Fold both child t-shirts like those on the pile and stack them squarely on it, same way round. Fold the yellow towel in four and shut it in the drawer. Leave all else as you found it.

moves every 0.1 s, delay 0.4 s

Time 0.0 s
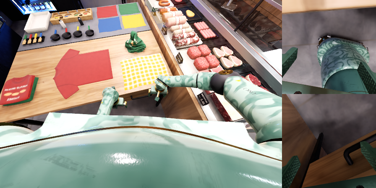C566 R531678325500600499400500505110e579577297 L456676305499600500600501495110e443612234 E503566

hold
E510497
E534489
E567479
E599470
E619464
E623462
E609466
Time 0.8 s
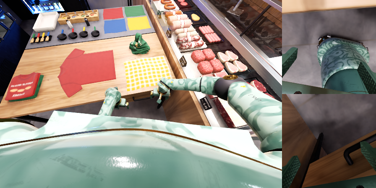C564 R538678322500600499401500513110e583577290 L461677308499600500599501487110e443612238 E508564

E581475
hold
hold
hold
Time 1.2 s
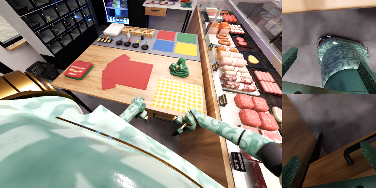C556 R575681291500600499419500559110e599579241 L501679315499600500581501441110e451614262 E536555

hold
hold
hold
hold
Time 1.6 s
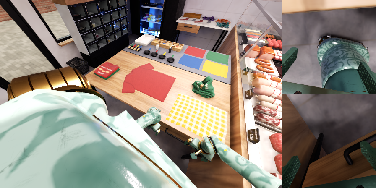C552 R585682272500600499433500574110e598581218 L518680312499600500566501425110e458616271 E548552

R499493499500504500500 L499493499500504500500
R499484498500508500500 L499484497500508500500
R498471496500511500500 L499470497500511500500
R497459495500514500500 L499459498500513500500e500499495
R499455494500515500500 L499457498499514500500e501500499
R498504497500499502500 L505508498500498501500e501501500
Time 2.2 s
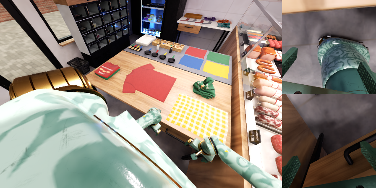C552 R585681272500600499435500576110e599580217 L518679311499600500564501423110e458616271 E549552

Le501501500
R497501498500500501500
hold
hold
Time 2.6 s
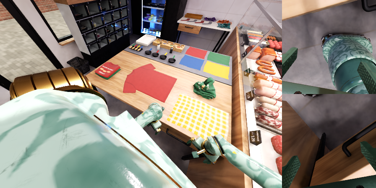C552 R585672271500600499444501583110e605575215 L518663310501600500549500413110e459615269 E549552

R501501500
R498501502
R496500503
R495500504
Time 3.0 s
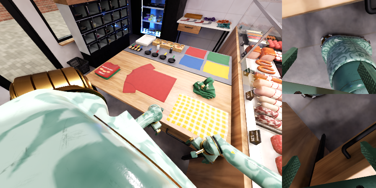C552 R583672271500600500444500583110e604576215 L519670310500600500555500416110e459615269 E549552

hold
hold
hold
hold
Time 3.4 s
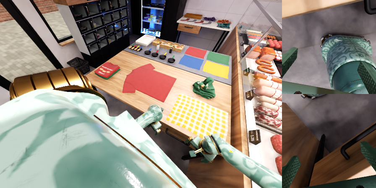C552 R581672272499600500444500583110e602576217 L518670311500600501555501416110e458615269 E549552

hold
Le495501508
Le489501516
Le490500516
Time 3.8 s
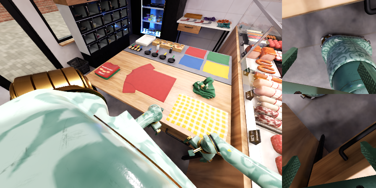C552 R580672273499600500444500583110e602576217 L518670311500600501555501416110e458615269 E549552

hold
hold
hold
B501502501
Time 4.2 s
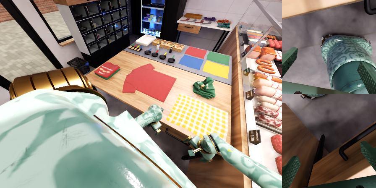C552 R580672273499600500444500583110e602576217 L518670311500600501555501416110e456616272 E549552

B504509505
B508519511
B512529517
B515537522
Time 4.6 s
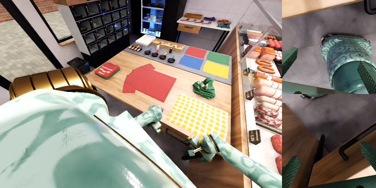C552 R580672273499600500444500583110e602576217 L518670311500600501555501416110e454616274 E549552

B518545527
B520551530
B522556533
B523559535
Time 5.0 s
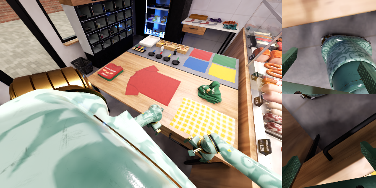C552 R580672273499600500444500583110e602576214 L518670311500600501555501416110e455616273 E549552

B524561536
B524560535
B523558534
B521554531
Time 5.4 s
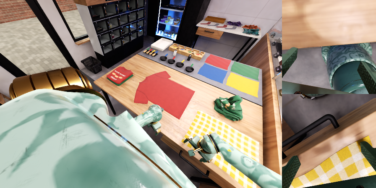C552 R580672273499600500444500583110e603576212 L518670311500600501555501416110e456616272 E549552

B519548528
L500499498 B516541525
B513534520
B510525514
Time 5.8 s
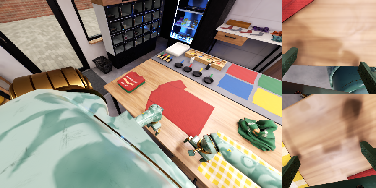C552 R580672273499600499444500583110e603576212 L518670310500600501555501416110e456616271 E549552

B506515509
hold
hold
hold
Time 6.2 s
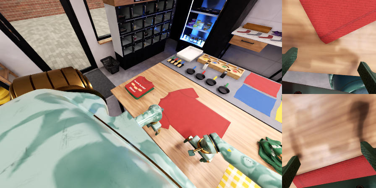C552 R580672273499600499444500583110e602576215 L518670310500600500555500416110e455616272 E549552

hold
hold
hold
hold
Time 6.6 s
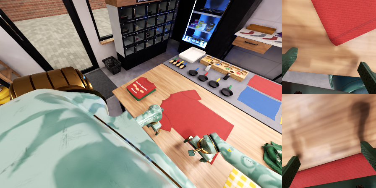C552 R580672273499600500444500583110e602576218 L518670311500600501555501416110e454616275 E549552

hold
hold
hold
R500502500 L500502500
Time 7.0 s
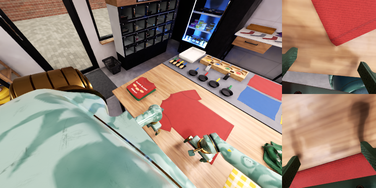C552 R580672273499600500444500583110e602576217 L518670311500600501555501416110e454616274 E549552

R500508499e502504504 L500507499e500508500
R499515500e504509506 L500515499e500516499
R499521500e504515506 L499521500e500520500
R499531500e499523506 L500525501e499520502
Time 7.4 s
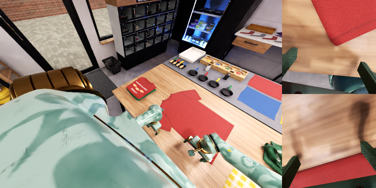C552 R580673273499600500444500583110e602576217 L518670311500600501555501416110e454616274 E549552

R501500501500500500500e499502498 L501502501
hold
R500501500
hold
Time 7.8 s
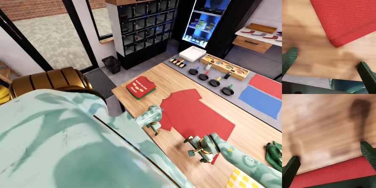C552 R580671272500600500444500583110e603573219 L518670310500600501555501416110e454616274 E549552

hold
R500492499500504500491 L500493500500503500491
R502485497500508500478 L501487500500507500478
R505482495500512500500 L504484501499512500500
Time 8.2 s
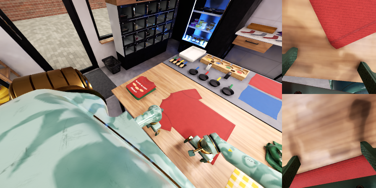C552 R580671272500600500444500583110e603574218 L517670310500600501555501416110e454616274 E549552

R506483493500515500495 L505485502499515500496
R506489495500517501500 L504490502500516500500
R504495497500517501495 L502496501500517500495
R504497497500517500500 L502497500500517499500
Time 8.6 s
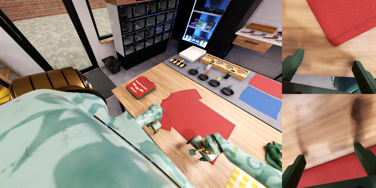C552 R581667271500600500451500587088e604572217 L518667310500600501548501412088e454616273 E549552

R505498497500517500495 L502498501500517500496
R506498496500517500500 L503498501500517500500
R507498496500516500495 L503498501500516500495
R508497497500516500500 L503498501500516500500
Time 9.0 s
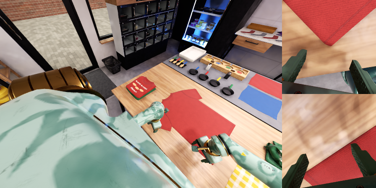C552 R583663269500600500475500597078e607570213 L520663311500600500524500403079e455616277 E549552

R509498496500517500495 L503498502499517500496
R509498495500517500500 L504498502499517500500
R509498495500517500495 L504498502500517500495
R510498495500517500500 L504498502500517499500
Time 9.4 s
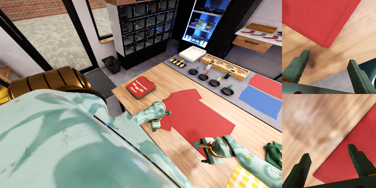C552 R586662268499600500501500600068e608571209 L521662311500600500499500400070e454616282 E549552

R511498495500517500495 L504498503500517499496
R512498495500517499500 L505498503500516500500
R512499495500517500495 L505499502500516500495
R512499495500516500500 L506498502500517500500
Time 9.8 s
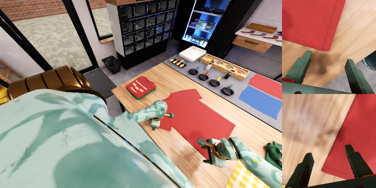C552 R590661266499600500528500596058e609571206 L523661312500600500472500404061e454615288 E549552

R513498495500516500495 L505498503500517500496
R513498494500517500500 L505499503500517500500
R513499494500516500497 L506499502500516499497
R511499495500513500500 L505498503500513499500
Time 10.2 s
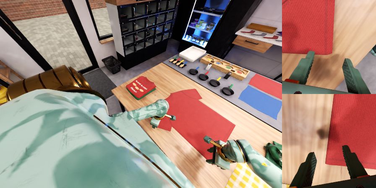C552 R596661264499600500552500585048e609572202 L525661313500600500448500414052e455614293 E549552

R507499497500509500500 L502499502500509500500
R503500498500505500500 L501499501500505500500
R500500499
L500500499
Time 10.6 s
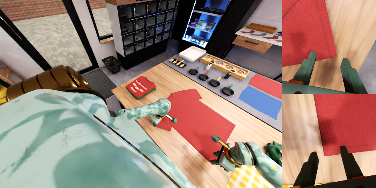C552 R601660262500600500571500570040e610572198 L528660315500600500428500430045e457613299 E549552

hold
hold
hold
R500499500 L500499500
Re501503498 Le501503501
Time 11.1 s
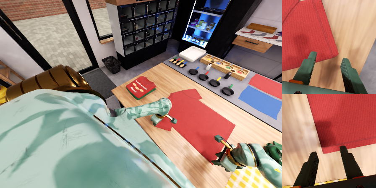C552 R603660261499600500576500565040e610572197 L528660315500600500424500435045e457613301 E549552

Re502505498 Le501507501
Re504505498 Le501510500
R500498500e505505498 Le502512499
Re506506498 L500499500e503514499
Re507507498 Le504517499
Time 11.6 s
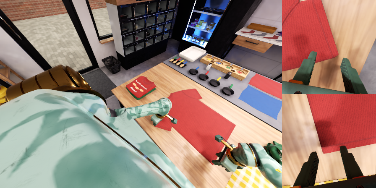C552 R602659261499600500576501565040e610572196 L528659315500600500424500435045e457612301 E549552

Re507509498 Le505519499
Re507510498 L500499500e506520500
R500499500e507510498 Le507520501
Re507510498 L499499500499500501500e507520504
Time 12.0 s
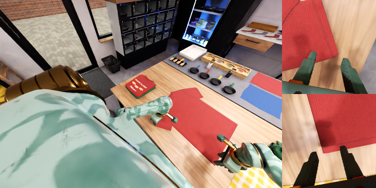C552 R602653260500600500576500565040e611569194 L527653314500600500424500435045e457612300 E549552

Re507510499 Le506518512
Re507510499 Le502513527
Re507510499 Le499506541
Re507511499 L499501500e499502545
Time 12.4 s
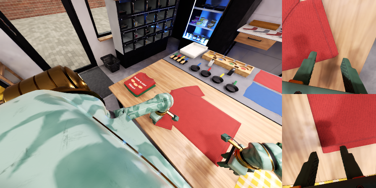C552 R600645258500600500576500565040e613564192 L526645313500600500424500435045e457612298 E549552

Re507510499 Le501501541
Re506509500 Le503500533
R500500500e504507500 L499500500e503499525
R499501500e503506501 Le503500518
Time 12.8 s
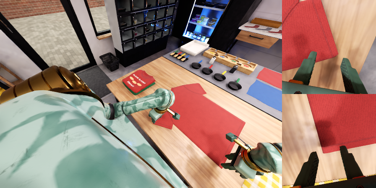C552 R598635257500600500576500565040e614560189 L524635311500600500424501435045e456609307 E549552

Re503504500
L499501499
hold
hold
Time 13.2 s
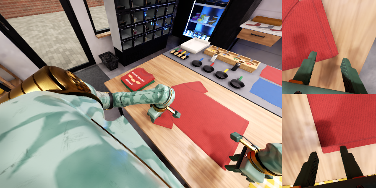C552 R596628255500600500576500565040e614557187 L522629309500600500424501435045e455602320 E549552

L500500500
hold
hold
E499500
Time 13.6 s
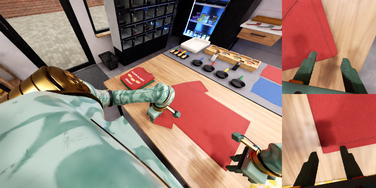C552 R595627255500600500576500565040e615556187 L521627309501600500424500435045e455601323 E549552

E485500
E458500
E424500
E394500
E377500
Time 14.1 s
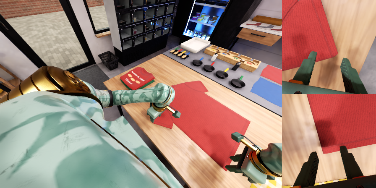C552 R595627255499600500576500565040e615556187 L521627309500600500424500435045e455601323 E549552

E374500
E388500
E417500
hold
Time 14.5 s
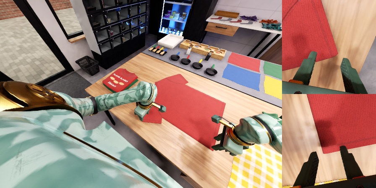C552 R586627280500600500555500583040e623556219 L500627312500600500444500417045e432601307 E533552

hold
hold
hold
hold
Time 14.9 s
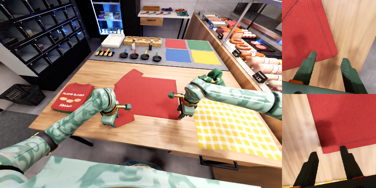C552 R552627315500600500508500600040e614556280 L461627302500600500491500400045e404601266 E504552

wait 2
Le496497506
Le489490511
Le484482514
Le482477516
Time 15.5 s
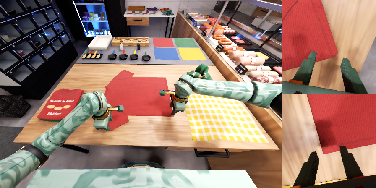C552 R546627319500600500501500600040e610556288 L456627299500600500498500400045e402601259 E500552

Le482474518
Le483472519
Le485471519
Le488470518
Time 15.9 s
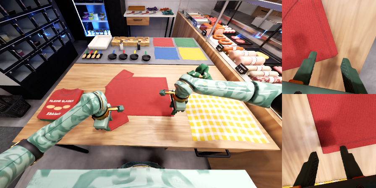C552 R546627319500600500501500600040e610556288 L456627299500600500498500400045e398596262 E500552

Le490470517
L499499500500499500500e492469517
Le495477513
hold
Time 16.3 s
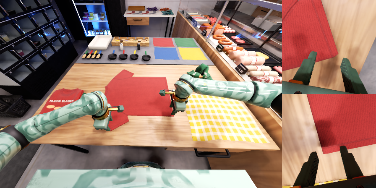C552 R546627319500600500501500600040e610556288 L456627299500600500498500400045e390584271 E500552

hold
hold
hold
R502509500500500500497 L500509501
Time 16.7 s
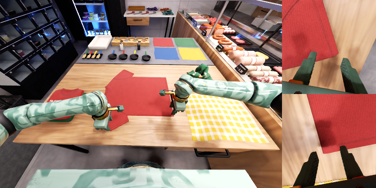C552 R546627319500600500501500600040e610556288 L456627299500600501499501400045e387572278 E500552

R503518500501501500496 L500518502
R503521500 L500521502
R503519500 L500519502
R502511500 L500512501
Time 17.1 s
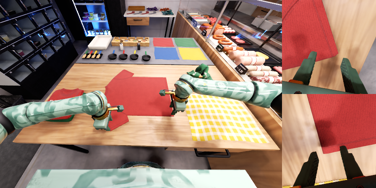C552 R546627319500600500501500600039e610556288 L456627299500600500498500400045e387572278 E500552

R501503500
hold
hold
L500500500499500500500
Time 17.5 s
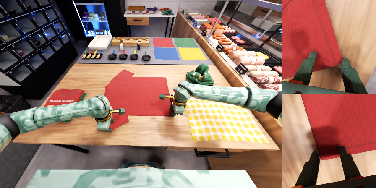C552 R547636319500600500502500600036e609560287 L456636300500600500498500400045e388576276 E500552

R500501499 L500501499
R500502500
R500502500
R500502500 L500502500
R500503499
